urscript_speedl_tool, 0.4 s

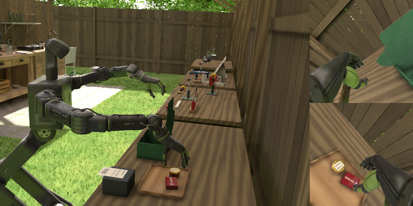R 114 605 1265, -1 100 0, 100 1 6, 65, tips 14 7 125, 21 87 126, 4 87 125, -13 87 121, -27 89 109. L 40 433 1862, 41 91 -10, -88 42 21, 44, tips 15 -17 124, 21 -76 125, 4 -76 125, -12 -77 122, -27 -79 109. Base. Camera 1514, 1 25 97, 100 -5 0

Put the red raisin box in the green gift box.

speedl(in_tool([-0.002, -0.004, 0.016, 0.01, 0.01, 0.00]), a=5) # right
rq_move(84) # right
set_thumb([0.000, 0.000, 0.000]) # right
set_index([0.000, 0.000, 0.000]) # right
set_middle([0.000, 0.000, 0.000]) # right
set_ring([0.000, 0.000, 0.000]) # right
set_little([0.000, 0.000, 0.000]) # right
speedl(in_tool([0.000, 0.000, 0.000, 0.00, 0.00, 0.00]), a=5) # left
rq_move(138) # left
set_thumb([0.000, 0.000, 0.000]) # left
set_index([0.000, 0.000, 0.000]) # left
set_middle([0.000, 0.000, 0.000]) # left
set_ring([0.000, 0.000, 0.000]) # left
set_little([0.000, 0.000, 0.000]) # left
set_base([0.000, 0.000, 0.000])
